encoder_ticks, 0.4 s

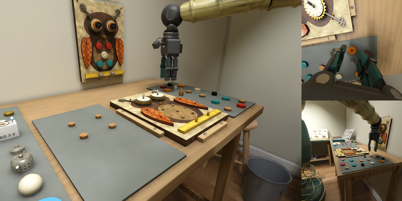R joints 127 49 50 94 -67 -79 -31, 787 -357 860, 0 0 -100, 91 -42 0, 41. Torso joints 426. Camera 288 202 1008, 69 -64 -34, -67 -74 3
3489,2603,2617,3112,1286,1151,1695,41,426

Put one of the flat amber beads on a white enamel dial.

3484,2602,2610,3113,1279,1162,1695,41,426
